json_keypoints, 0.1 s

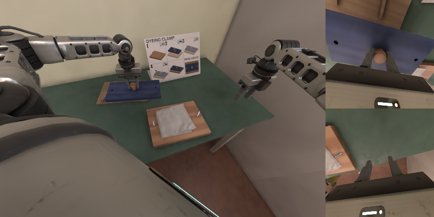R 605 -79 151, -1 0 -100, 73 -68 -1, 46. L 402 425 128, 0 1 -100, 63 -78 -1, 33. Base. Head 33 52. Camera 103 41 519, 52 33 -79, 54 -84 0
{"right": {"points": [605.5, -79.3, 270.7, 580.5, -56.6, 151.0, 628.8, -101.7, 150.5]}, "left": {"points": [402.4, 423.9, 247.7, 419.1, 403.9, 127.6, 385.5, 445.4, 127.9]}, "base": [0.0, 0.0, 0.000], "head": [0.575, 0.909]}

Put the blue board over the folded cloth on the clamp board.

{"right": {"points": [605.3, -79.7, 270.8, 580.3, -56.9, 151.0, 628.7, -102.0, 150.6]}, "left": {"points": [397.8, 372.0, 249.8, 412.4, 355.2, 129.9, 384.2, 388.2, 129.7]}}
